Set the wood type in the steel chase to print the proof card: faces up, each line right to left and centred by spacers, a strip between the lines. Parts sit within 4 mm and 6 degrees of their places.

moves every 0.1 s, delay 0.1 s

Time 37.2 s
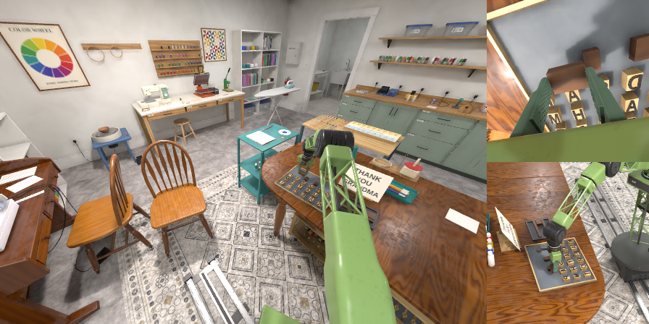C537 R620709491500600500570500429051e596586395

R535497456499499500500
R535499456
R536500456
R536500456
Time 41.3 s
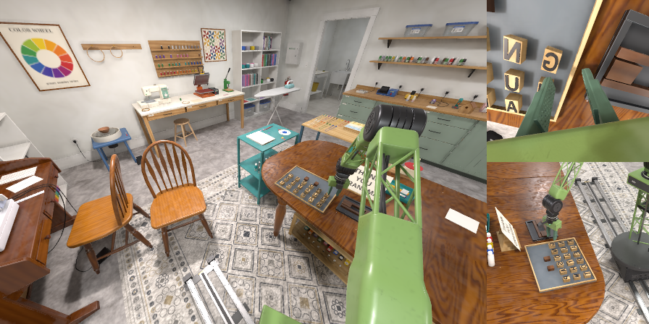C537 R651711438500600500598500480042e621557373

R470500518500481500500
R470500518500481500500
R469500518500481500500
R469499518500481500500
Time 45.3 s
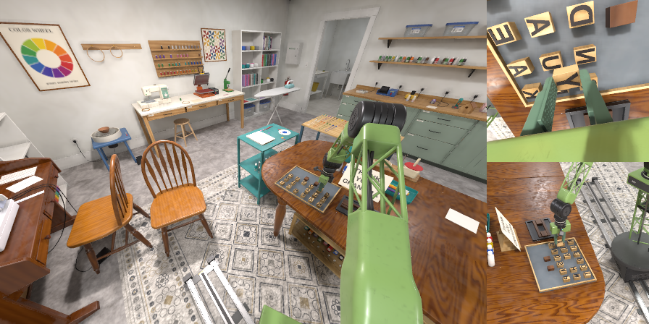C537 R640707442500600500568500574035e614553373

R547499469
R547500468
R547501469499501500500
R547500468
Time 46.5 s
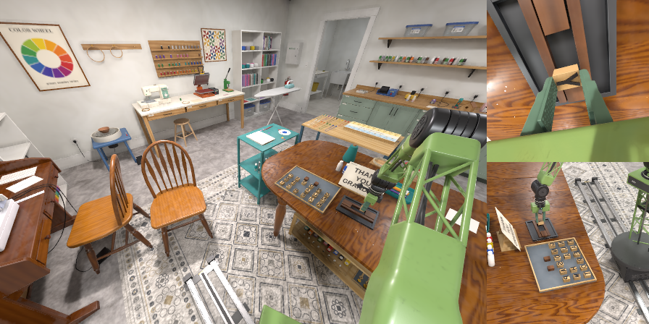C537 R689712408500600500570500571035e648554355

hold
hold
hold
R500507500
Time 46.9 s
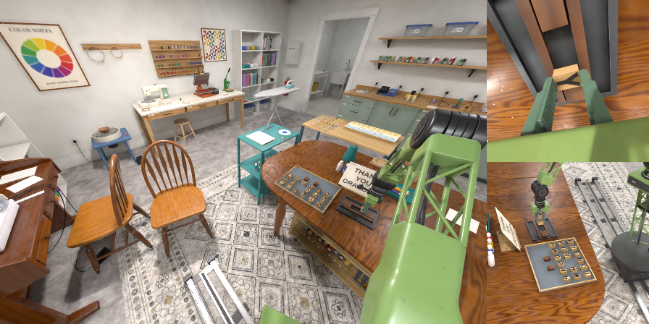C537 R689713408500600500570500571035e648555355

R500513500
R501516500
R501512499
R501508498
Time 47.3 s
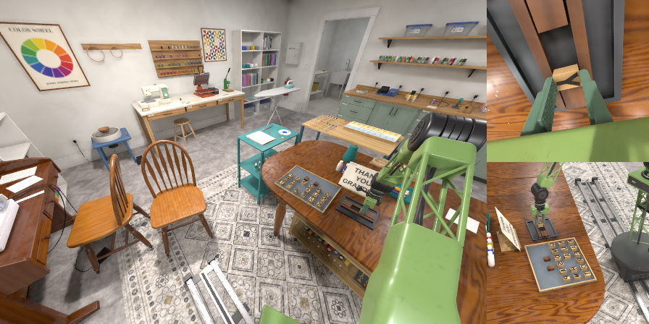C537 R689718408500600500570500571035e650558356

R501505498500501500510
R501502499500501500505
hold
hold
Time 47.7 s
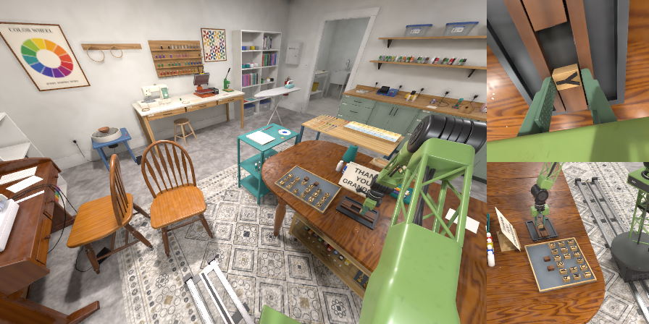C537 R690719407500600500571500571040e651560357

R500499500
R500494500
R499488500
R494485503500500500503
R487486507
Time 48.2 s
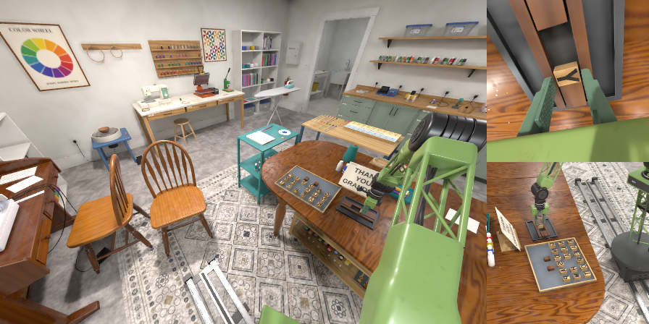C537 R689716407500600500571500571040e650558356

R474489514500499500500
R463491520
R456494524
R454496525
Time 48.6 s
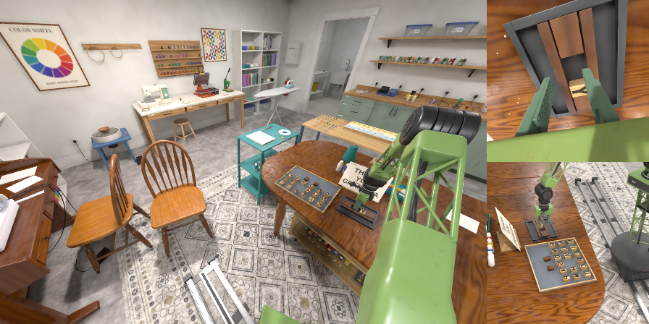C537 R677712414500600500570500571043e642554358

R453499526
R452500526
R452500526
R453500525
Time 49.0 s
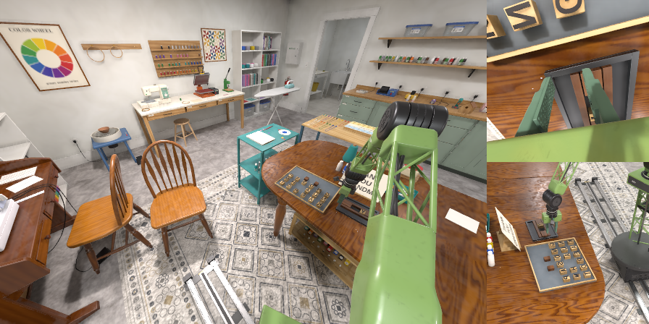C537 R657711425500600500570500571043e628552366

R453500525
R452500526
R452500526500499500500
R453500526
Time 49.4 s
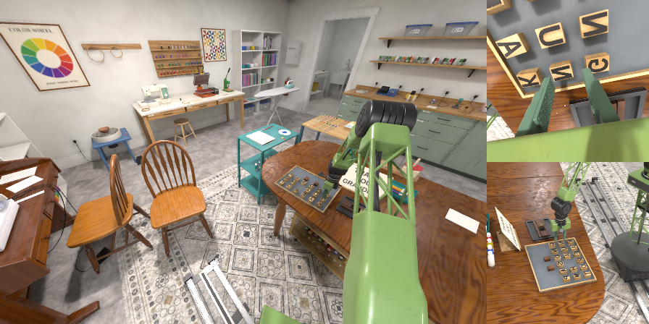C537 R637711436500600500570500572043e614553373

R453500526
R452500525
R452500525
R453500526
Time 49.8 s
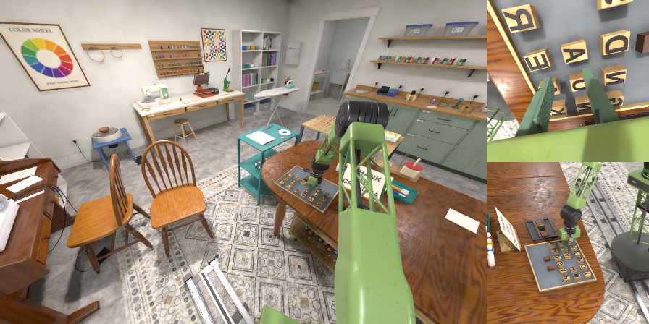C537 R616711447500600500569500572043e599555380

R453501526
R453502525
R457504523
R464505520
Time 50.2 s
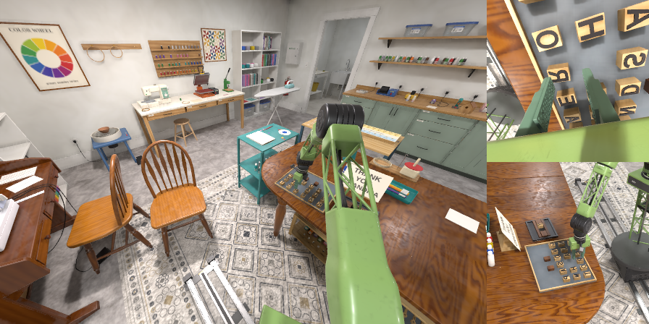C537 R596711458500600500569500572043e585559385

R475507514501499500500
R484508508
R493506504
hold
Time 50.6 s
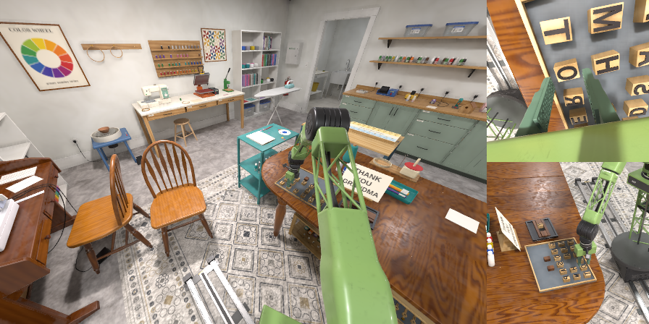C537 R586714463501600500569499573043e577563389

hold
hold
R500506500
R500511500
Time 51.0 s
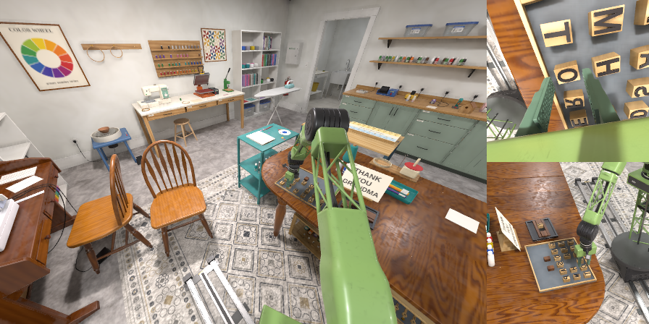C537 R586715464500600500569499573043e577563389

R500511500
R500507500
R500504500
hold
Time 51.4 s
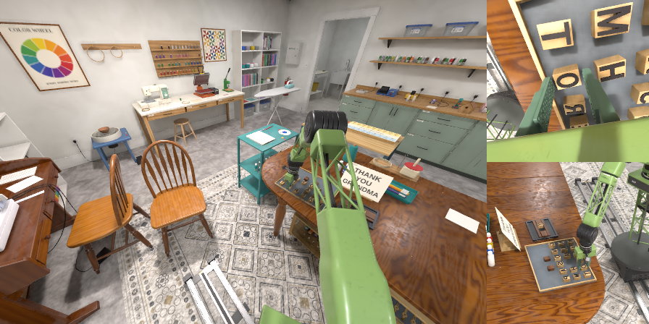C537 R586719464500600500569499573043e577566390

hold
R500500500500500500479
hold
hold
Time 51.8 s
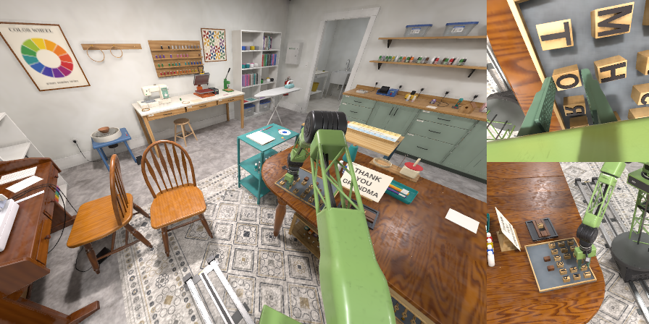C537 R586719464500600500569499573036e577566391

hold
hold
hold
R500497500
R500491500
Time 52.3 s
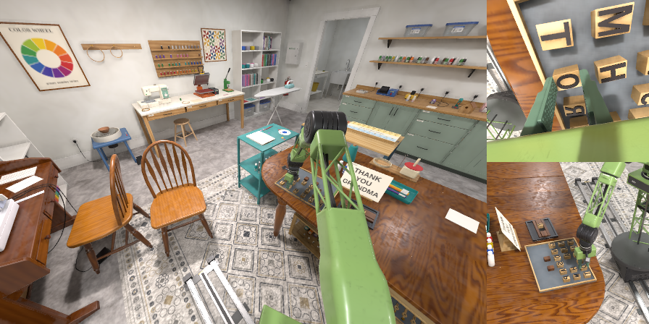C537 R586719464500600500569499573035e577567391

R503484498
R509480495
R520479489
R533482483
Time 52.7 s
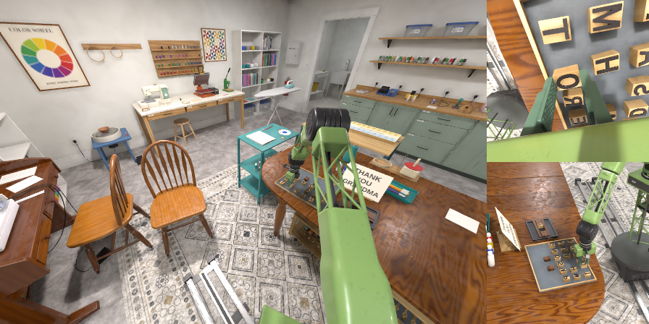C537 R588713463501600501569499573035e578562388

R543488478499501501500
R548492475
R550496474
R550498474
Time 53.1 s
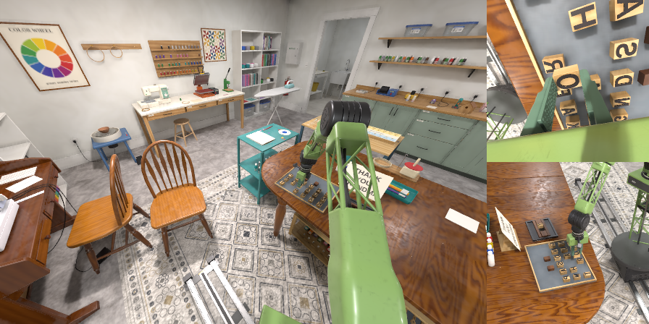C537 R605708454500600500569500572035e589555382

R550499474500500499500
R550499474
R550500474
R550501475
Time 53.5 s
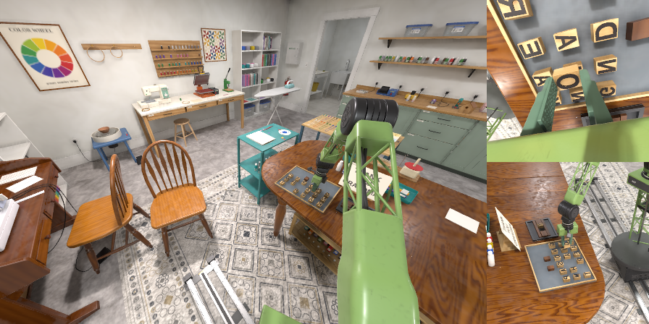C537 R626707443500600500569500572035e604552376

R550500474500501500500
R550500474
R550500474
R549500475
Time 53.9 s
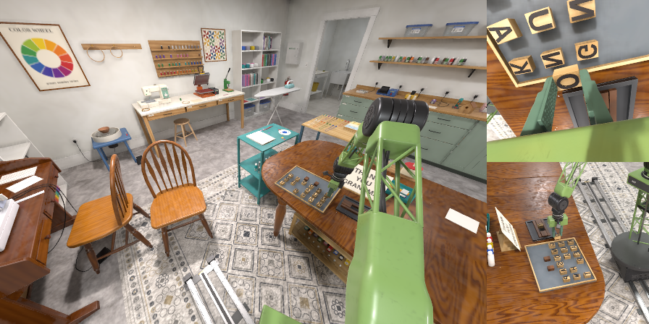C537 R648707432500600500570500571035e619550369

R550500474
R550502474
R547504476
R542506478
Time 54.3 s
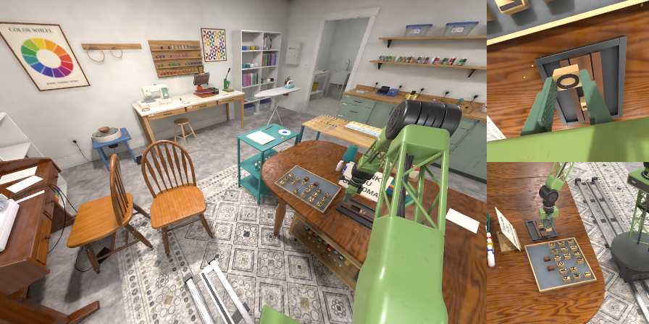C537 R669707421500600500570500571035e634551362

R533509483
R522513489
R512511494
hold
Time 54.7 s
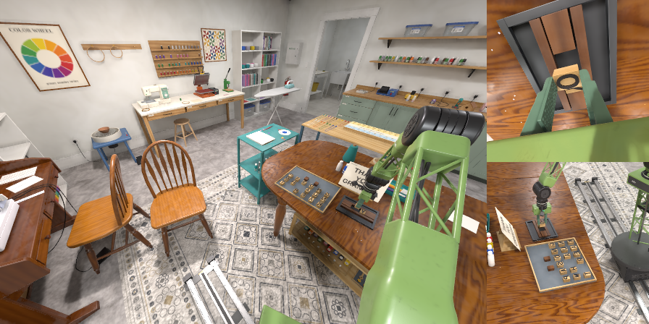C537 R683711413500600500570500571035e644554358

hold
hold
R500501500500501500500
hold
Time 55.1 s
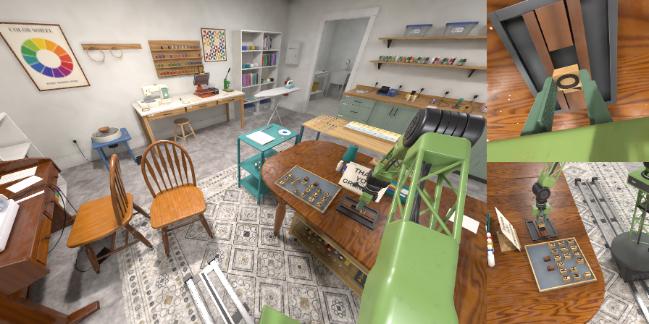C537 R684712412500600500570500571035e645555358

hold
R500507500
R500513500
R501516500
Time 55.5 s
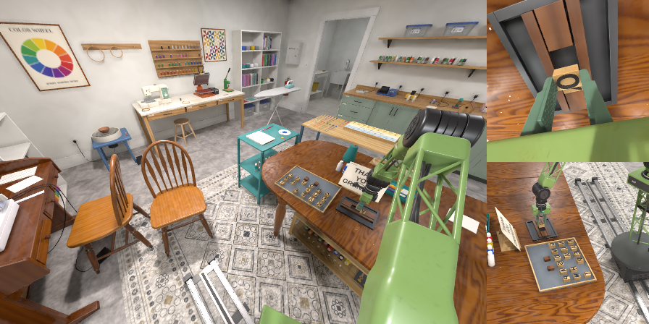C537 R685713413500600500571500571035e645556358

R501512499
R501508499
R501505498500500500510
R501502499500500500505
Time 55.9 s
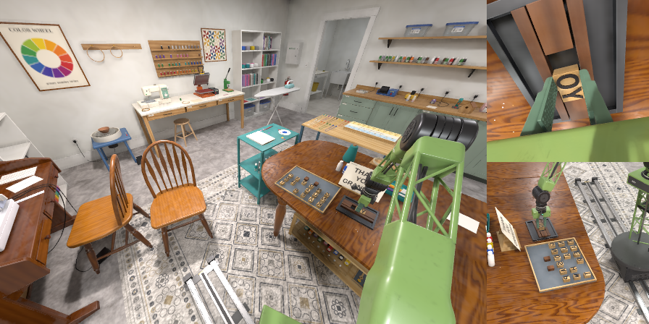C537 R685719412500600500571500571035e647560359

hold
hold
R500499500
R500494500
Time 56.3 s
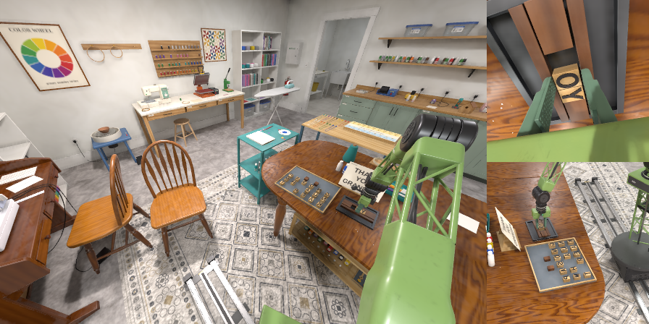C537 R685719412500600500571500571040e647560359

R499488500
R495485502
R488486506500500500503
R477489513
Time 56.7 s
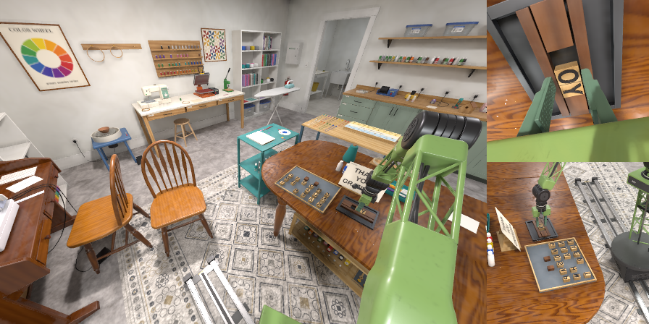C537 R684715412500600500571500571040e645557358

R466491519
R460494522
R457496523
R457498524
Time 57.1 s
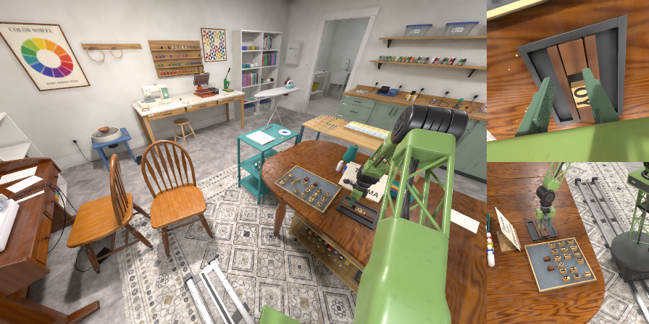C537 R671711419500600500571500571043e636554363

R457499524500501500500
R457500524
R456501523
R456501523
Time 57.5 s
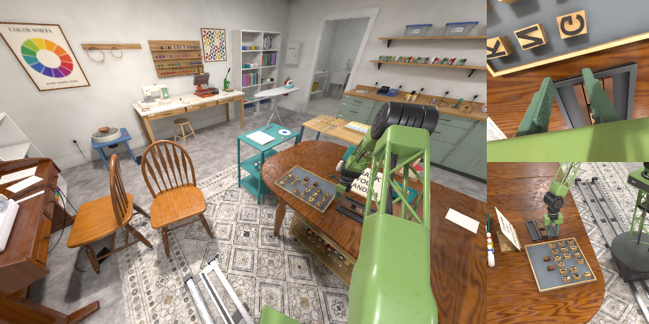C537 R653711430500600500571500570043e623553369

R457502523
R461503521
R466505518
R476507513
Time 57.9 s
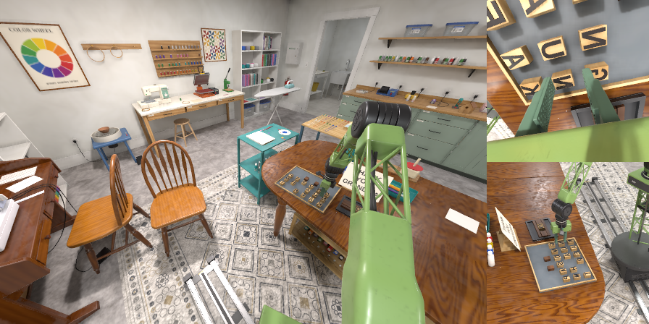C537 R635712439501600500571500570043e611555376

R486509508
R494506503
R498502501
hold
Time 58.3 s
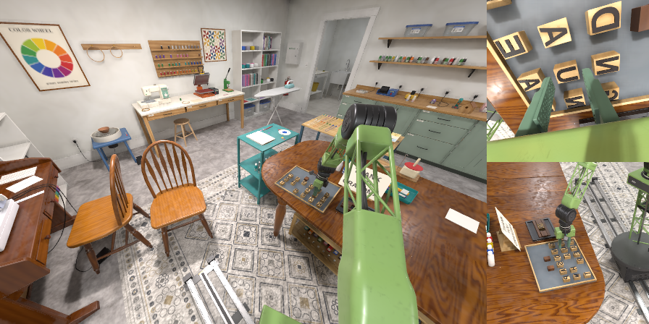C537 R628715443500600500571500570043e606557379

hold
R500506500
R500512500
R500512500
